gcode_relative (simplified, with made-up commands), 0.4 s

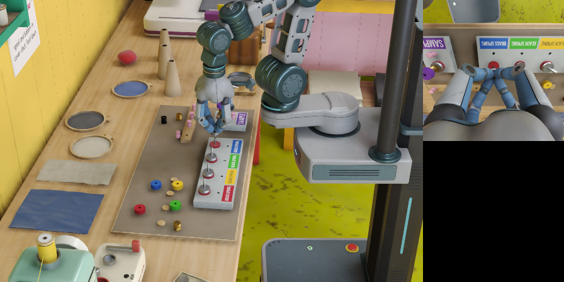R 408 140 96, 0 0 -100, 78 63 0, 8, tips 0 -13 155, 15 0 155, 0 14 156, -13 0 155. Base. Camera 365 1797 1096, 3 -84 -54, -100 -2 -1

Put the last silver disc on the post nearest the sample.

G91 G1 X0.2 Y0.0 Z-9.4 A0.0 B0.0 C0.0 S0.0
